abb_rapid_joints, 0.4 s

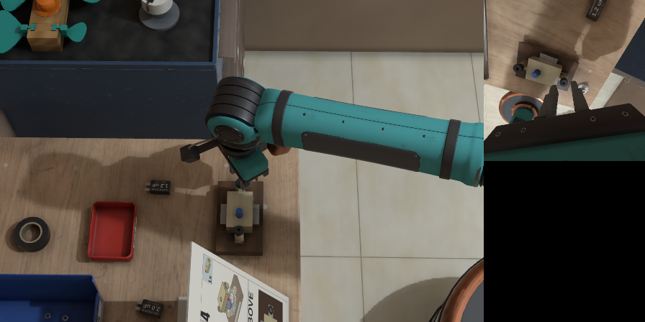R joints 19 10 87 0 83 132, 723 -227 89, 0 0 -100, 49 -87 0, 26. Camera 719 407 1363, 0 -46 -89, -100 3 -2
MoveAbsJ [18.8,9.9,87.0,-0.2,82.8,131.9], vmax, fine, tool0;
g_MoveTo 25.8;

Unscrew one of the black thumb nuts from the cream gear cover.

MoveAbsJ [18.6,10.1,89.1,-0.2,80.5,132.1], vmax, fine, tool0;
